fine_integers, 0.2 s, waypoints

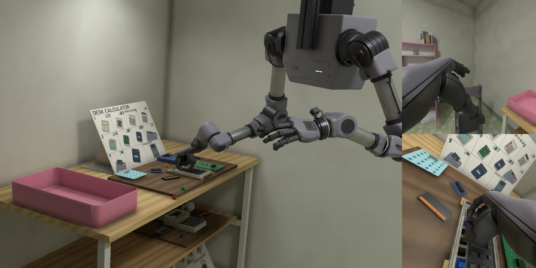R 307 -452 811, 4 2 -100, 31 -95 -1, 3, tips 15 33 108, 22 60 109, 5 43 68, -12 41 61, -27 39 55. L 436 250 1125, 61 -53 -59, -79 -33 -52, 96, tips 15 12 123, 26 -105 124, 5 -106 125, -16 -106 122, -40 -102 103. Base. Camera 1343 1330 1433, -52 -83 -21, -86 51 7
30705,-45203,81057,-30883,-4950,-636,319,1499,3338,10838,2203,5975,10949,500,4340,6829,-1153,4126,6054,-2733,3856,5513,43618,25040,112504,21305,-18076,14201,9600,1502,1197,12309,2592,-10543,12443,500,-10619,12530,-1611,-10632,12169,-3972,-10202,10319,0,0,0

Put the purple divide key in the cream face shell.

30666,-45201,81099,-30875,-5030,-601,437,1504,3310,10841,2177,6158,10961,500,4348,6882,-1174,4149,6036,-2760,3852,5487,43616,25041,112504,21284,-18176,14028,9600,1500,1194,12310,2592,-10540,12445,500,-10616,12531,-1611,-10632,12169,-3972,-10201,10319,29,12,0
